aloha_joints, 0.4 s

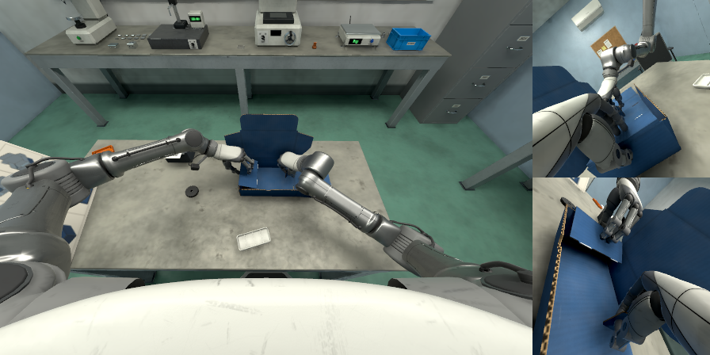R joints 20 29 -45 110 18 -56 7, 591 -85 32, 26 -3 -97, 64 75 15, 0, tips 17 33 121, 21 46 120, 7 50 65, -11 47 60. L joints 45 52 -60 104 105 -41 -52, 557 96 78, 0 -31 -95, -2 95 -31, 30, tips 15 -26 134, 25 -72 135, 7 -73 134, -11 -44 70. Torso joints 790. Base. Head 0 56. Camera 122 2 677, 56 0 -83, 0 -100 0
[0.782, 0.906, -1.044, 1.820, 1.839, -0.719, -0.911, 0.29, 0.015, -0.026, 0.134, 0.025, -0.072, 0.135, 0.007, -0.073, 0.134, -0.011, -0.044, 0.070, 0.352, 0.508, -0.790, 1.916, 0.310, -0.975, 0.120, 0.00, 0.017, 0.033, 0.121, 0.021, 0.046, 0.120, 0.007, 0.050, 0.065, -0.011, 0.047, 0.060, 0.790, 0.000, 0.000, 0.000, 0.001, 0.978]

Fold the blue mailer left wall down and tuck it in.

[0.956, 0.868, -1.254, 1.882, 1.480, -0.815, -0.508, 0.13, 0.015, -0.033, 0.133, 0.025, -0.071, 0.135, 0.007, -0.072, 0.135, -0.011, -0.044, 0.066, 0.329, 0.499, -0.791, 1.888, 0.298, -0.935, 0.119, 0.00, 0.019, 0.060, 0.110, 0.026, 0.026, 0.101, 0.007, 0.048, 0.067, -0.011, 0.047, 0.060, 0.788, 0.000, 0.000, 0.000, 0.000, 0.977]
